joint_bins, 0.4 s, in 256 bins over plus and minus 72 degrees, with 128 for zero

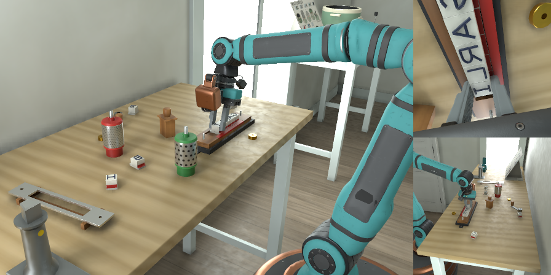R joints 6 -18 121 14 79 -101, 464 12 43, -1 24 -97, -100 -5 0, 26. Camera -145 943 518, 52 -74 -42, -82 -58 2

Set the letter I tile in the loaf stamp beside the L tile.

128 128 128 128 128 128 103
